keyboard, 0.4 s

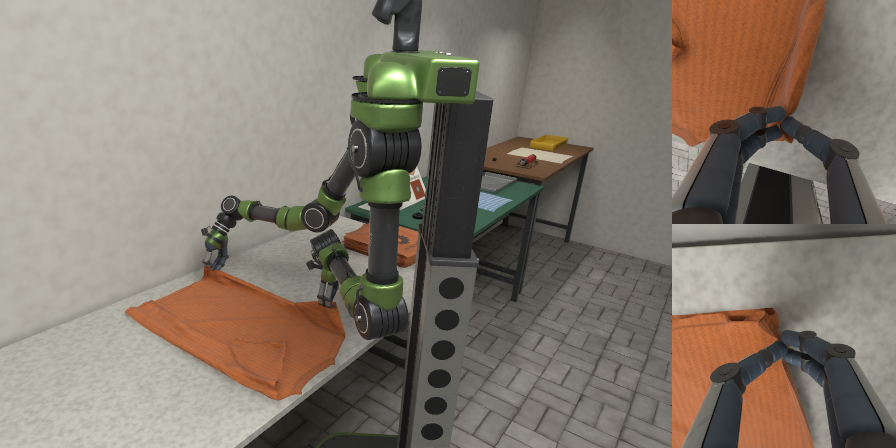R -418 810 1611, -15 98 10, 59 1 81, 0, tips 0 -5 142, 12 5 144, -12 6 144. L 3 786 1340, -8 100 0, 41 3 91, 0, tips 0 6 142, 12 -7 144, -12 -7 144. Base. Camera 1670, 1 36 93, 100 -3 0

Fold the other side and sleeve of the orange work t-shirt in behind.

R> a10 r7 s13 i2 j1 L> a15 r9 s20 i2 e1
